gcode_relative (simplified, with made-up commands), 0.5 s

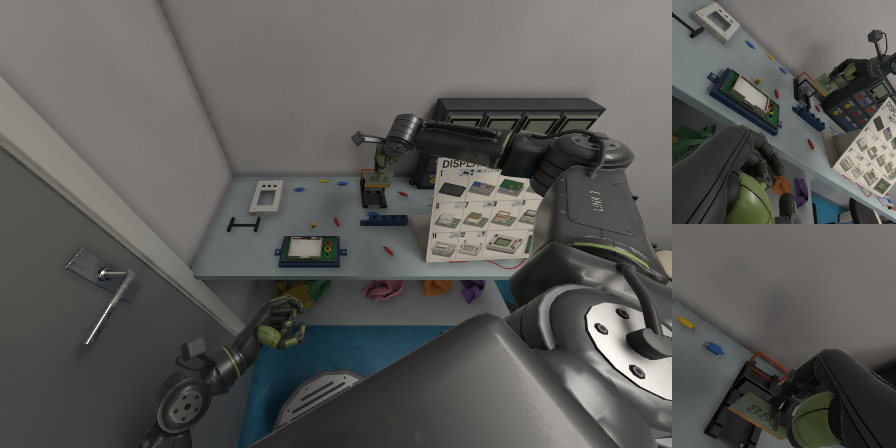R 575 -414 150, 5 -2 -100, 89 -45 5, 0, tips 15 40 124, 23 54 125, 6 54 125, -10 41 58, -22 41 52. L 258 -46 116, -27 -94 -19, -94 22 25, 10, tips 17 -29 106, 18 -65 108, 6 -43 74, -10 -40 66, -21 -39 60. Base. Head -25 49. Camera 91 -34 596, 59 -27 -76, -42 -91 0

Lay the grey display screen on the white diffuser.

T1 G91 G1 X-1.3 Y10.2 Z0.9 A0.3 B1.6 C0.5 S0.0
T2 G91 G1 X0.0 Y0.0 Z0.0 A0.0 B0.0 C0.0 S10.0
